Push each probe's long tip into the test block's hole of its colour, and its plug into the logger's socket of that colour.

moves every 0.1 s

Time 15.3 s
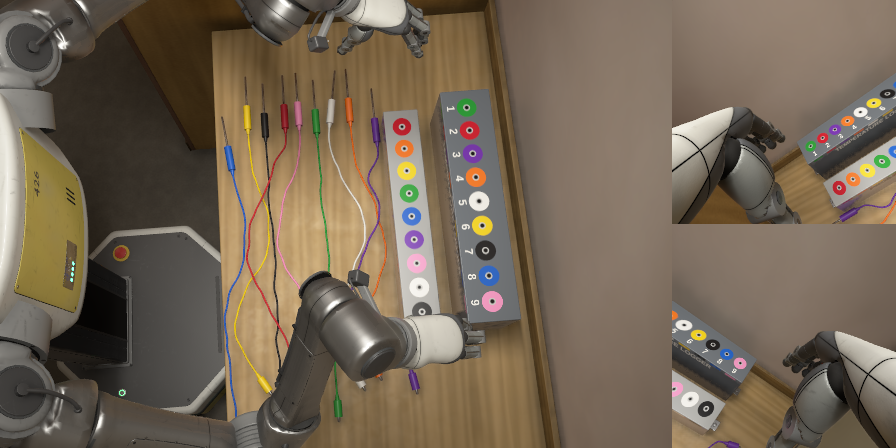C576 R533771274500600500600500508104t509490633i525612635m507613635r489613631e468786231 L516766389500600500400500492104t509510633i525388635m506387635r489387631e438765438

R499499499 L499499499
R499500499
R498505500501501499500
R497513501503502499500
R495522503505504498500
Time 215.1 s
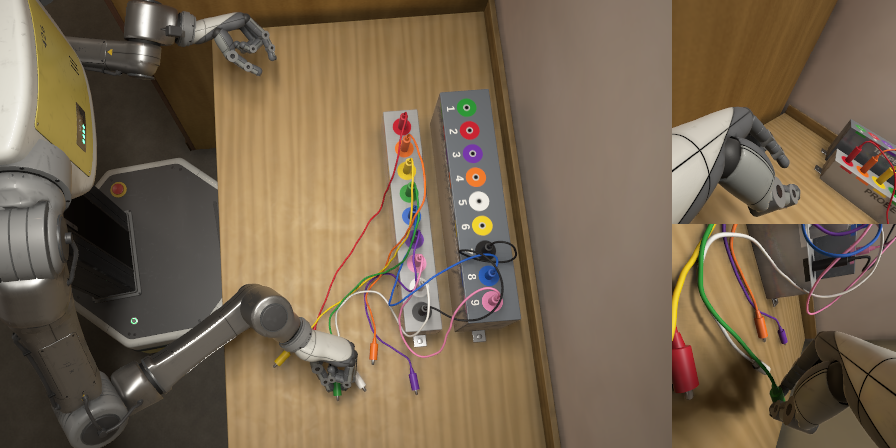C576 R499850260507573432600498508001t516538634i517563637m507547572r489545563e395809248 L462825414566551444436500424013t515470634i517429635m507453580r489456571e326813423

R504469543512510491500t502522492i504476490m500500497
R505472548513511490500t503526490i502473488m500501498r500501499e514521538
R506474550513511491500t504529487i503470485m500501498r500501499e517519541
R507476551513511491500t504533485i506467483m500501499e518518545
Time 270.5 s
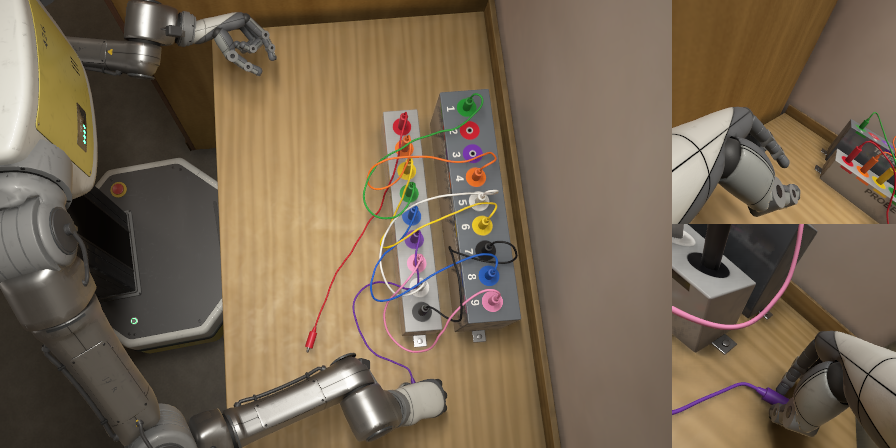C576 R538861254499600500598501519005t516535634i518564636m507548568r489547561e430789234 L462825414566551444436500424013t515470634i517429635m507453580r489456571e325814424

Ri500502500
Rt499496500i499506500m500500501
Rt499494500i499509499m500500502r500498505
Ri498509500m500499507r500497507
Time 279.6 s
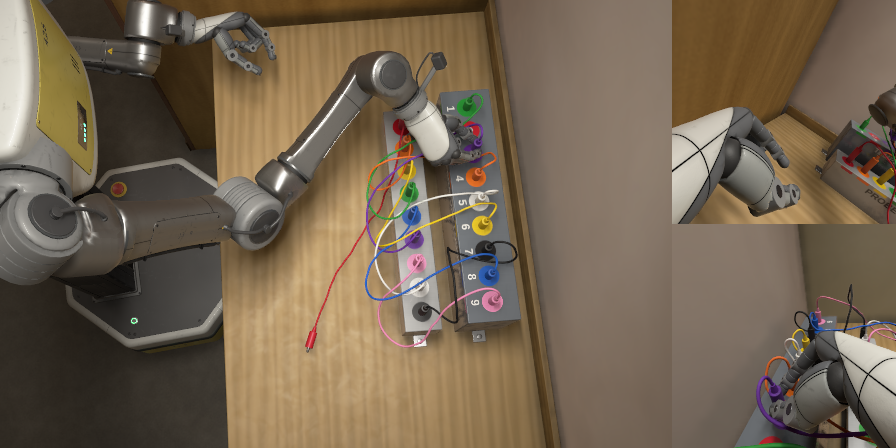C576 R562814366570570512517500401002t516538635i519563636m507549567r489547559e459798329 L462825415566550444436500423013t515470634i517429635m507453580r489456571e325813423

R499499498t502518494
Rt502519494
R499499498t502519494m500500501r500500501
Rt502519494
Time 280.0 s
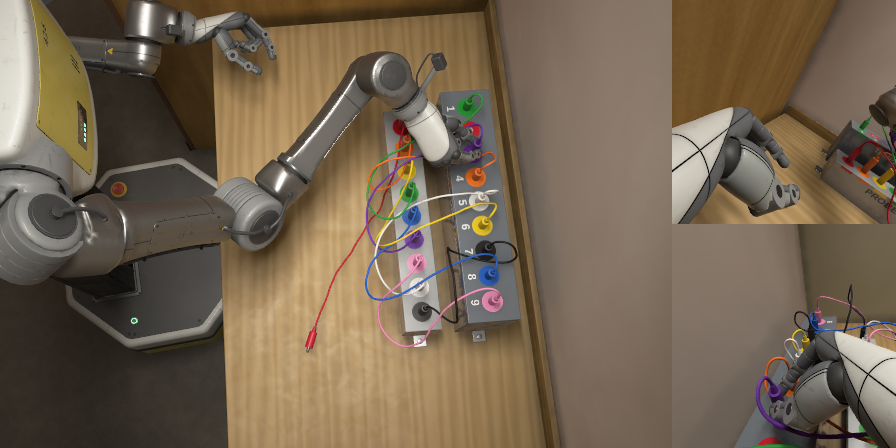C576 R562814366570570512517500401002t516537635i518563636m507549567r489547560e459798329 L462825415566550444436500424013t515470634i517429635m507453580r489456571e325813423

Rt502519494
Rt502519494
R499502499t502519494
R499506499501500500500t502519494
R499507499t502519494
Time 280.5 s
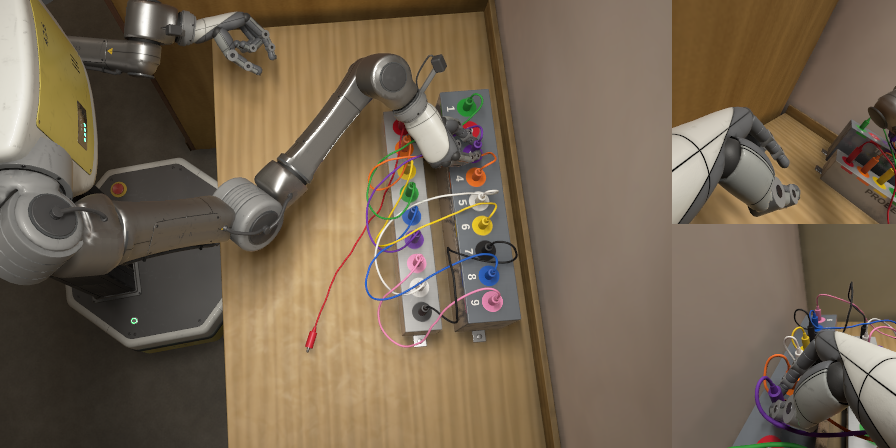C576 R562816366570570512517501401002t516538635i518563636m507549568r489547560e459798329 L462825415566550444436500423013t515470634i517429635m507453580r489456571e325813423

R499506499501500499500t502519494
R499505499t502519494
R499506499t502519494
R499507499t502519494
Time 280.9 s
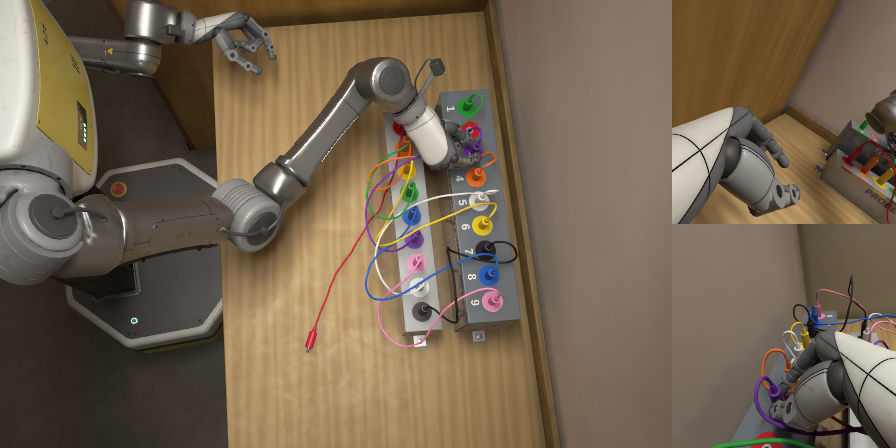C576 R562818366571570513517501401002t516538635i518563636m507549568r489547560e458799328 L462825415566550444436500423013t515470634i517429635m507453580r489456571e325813423

R499510499t502520493i502479492
R501514499t503524491i503476490
R502515498t503527489i504473488
R501513498t504530487i506469486
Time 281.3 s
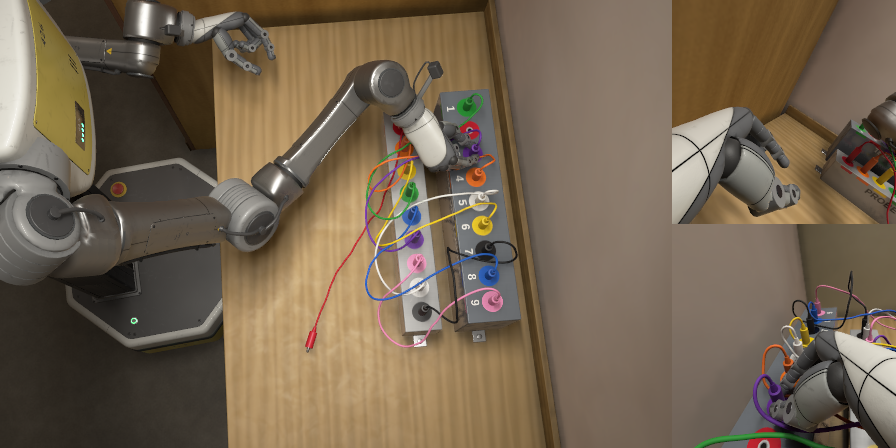C576 R562821366571569513517501401001t516538635i519563636m507549568r489547560e458799329 L461825415566550444436500424013t515470634i517429635m507453580r489456571e325813423

R501510498t504533485i506466484
R502510498500500502500t505536483i506463481
Rt505536483
R501509498t505536483i507464481
R500505499t503526489i505474488m500500502r500499502
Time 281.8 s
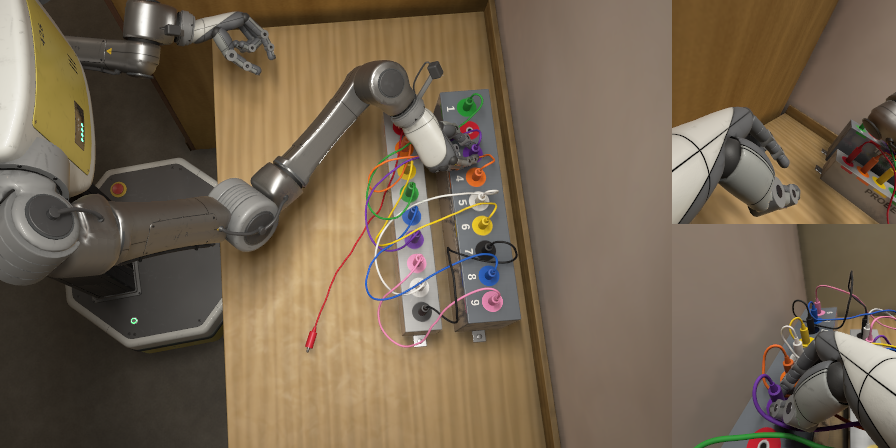C576 R562821366571569513517501401001t517538635i517562636m507549568r489547560e458799329 L461825415566550444436500423013t515470634i517429635m507453580r489456571e326813423

R499501499t500507496i501493496m500499505r500497507
R499500499t499494499i500507499m500497509r500499508
Rt499492500i499509500m500499509r500499506
Rt499492500i499510500r500499505
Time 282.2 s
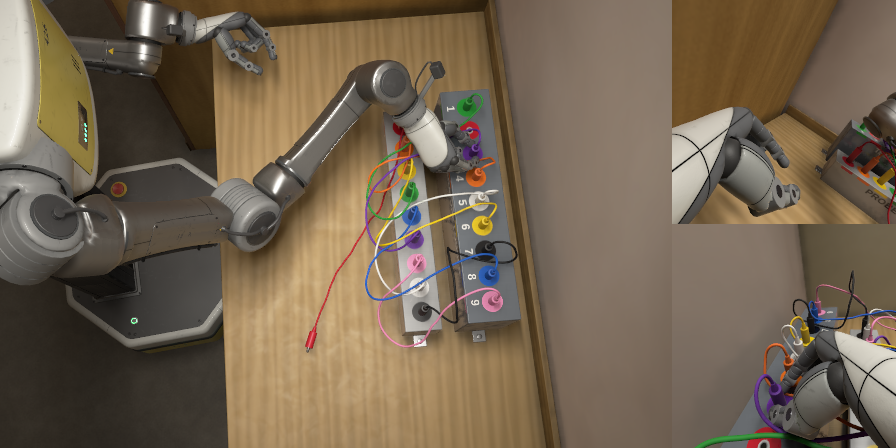C576 R562821366570570513517501401009t516532634i517569635m507547578r489545569e457800329 L462825415566551444436500423013t515470634i517429635m507453580r489456571e325813423

R497498499i499507500m500500502
R494493498t500499500i499505500m499500502
R491487497i499500500
R484480493499497501500i500498500e496507488
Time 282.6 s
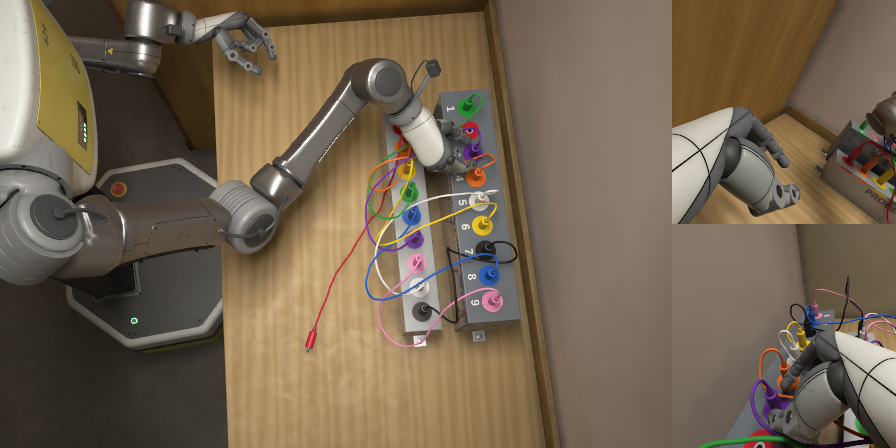C576 R559818365570570513517501401014t515530634i516574635m506547580r489543571e457801328 L462825415566550444436500424013t515470634i517429635m507453580r489456571e325813423

R478477489497494502500i500497500e494511481
R473479481495489504500e490515472
R471484476493486506500e488517466
R471489472491484507500
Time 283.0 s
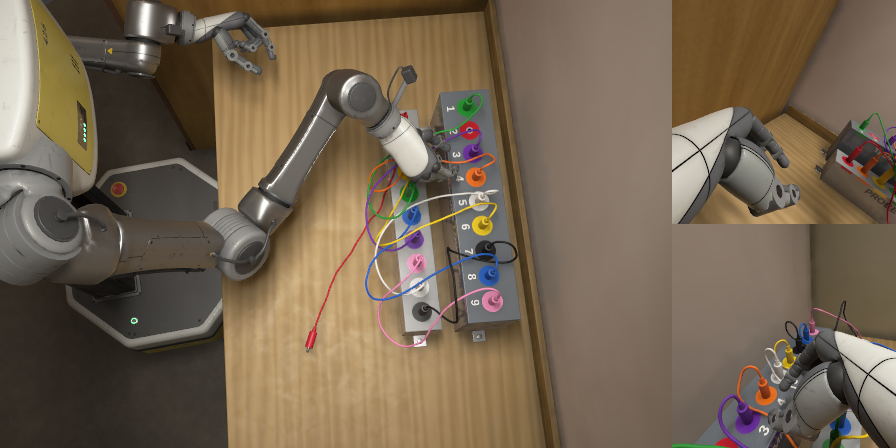C576 R550811359564575518530497405013t515530634i516572635m506547580r489543571e452806317 L462825415566550444436500424013t515470634i517429635m507453580r489456571e325813423

R472494470490483507500
R473497469490483507500
R473500469489483506500e487508455
R473501469489484506500e487505454
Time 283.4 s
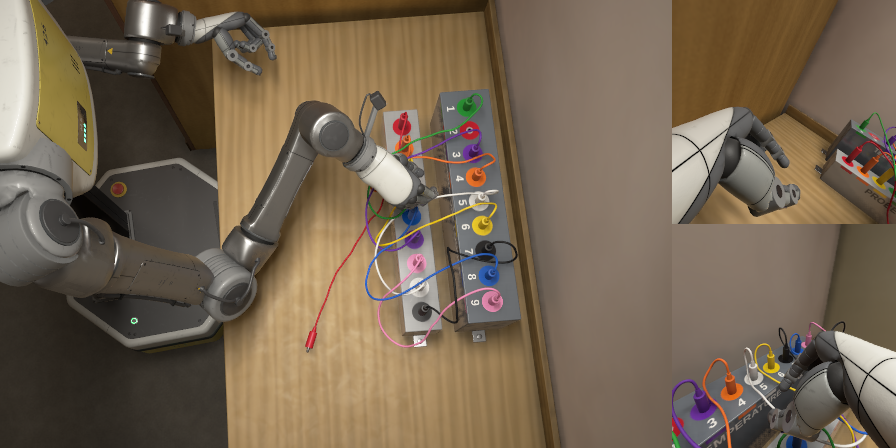C576 R537810346551584520555486418013t515530634i516572635m506547580r489543571e447812300 L462825415566550444436500424013t515470634i517429635m507453580r489456571e325813423

R473503469489484506500e487503455
R474505470488484507500
R475506470487485506500
R475507470487485506500
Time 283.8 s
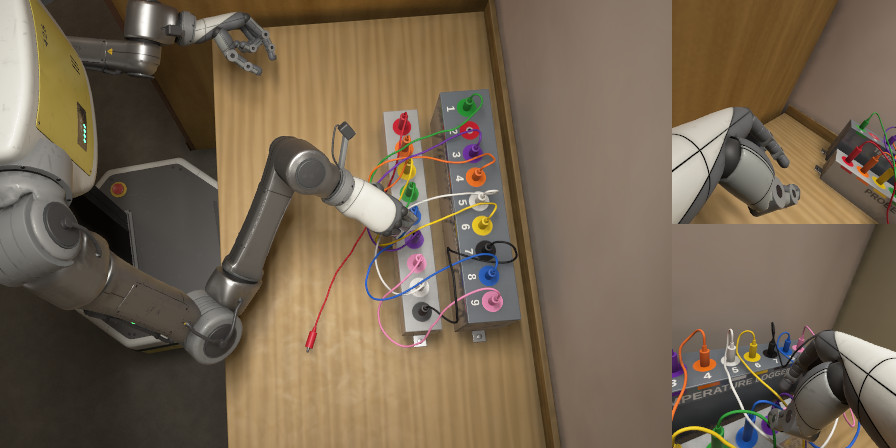C576 R526812333540591515573479435013t515530634i516572635m506547580r489543571e441812282 L462825415566550444436500424013t515470634i517429635m507453580r489456571e325814423

R475508470487486506500e485493456
R475509471486486506500e486491456
R476509471486487506500e486489458
R476510471485487506500e485488460
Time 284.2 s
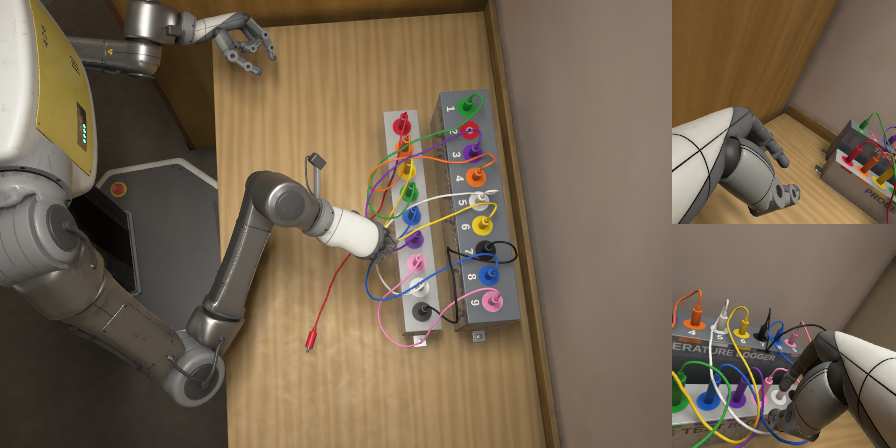C576 R517816322531595505584475453013t515530634i516572635m506547580r489543571e435809264 L462825414566550444436500424013t515470634i517429635m507453580r489456571e325813423

R476511472485488505500e485486462
R476512472484489505500
R476513472484490506500
R477514473483491507500
